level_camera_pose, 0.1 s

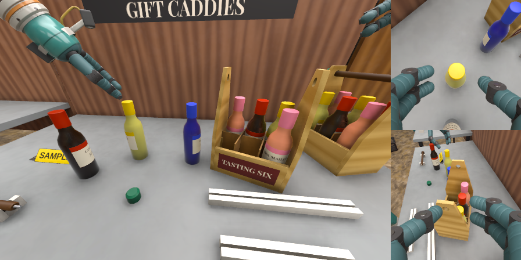R 307 -57 268, -84 51 20, 24 1 97, 34, tips 0 -26 145, 12 25 146, -12 25 146. L -201 67 328, 47 82 31, 55 0 -84, 55, tips 0 37 145, 12 -35 147, -12 -36 147. Base. Head 2 29. Camera 284, 0 48 88, 100 0 0
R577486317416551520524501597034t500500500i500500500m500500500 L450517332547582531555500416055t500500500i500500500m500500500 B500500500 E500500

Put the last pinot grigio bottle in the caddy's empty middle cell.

L452522333547582531555500417046t500495500i500504500m500504500
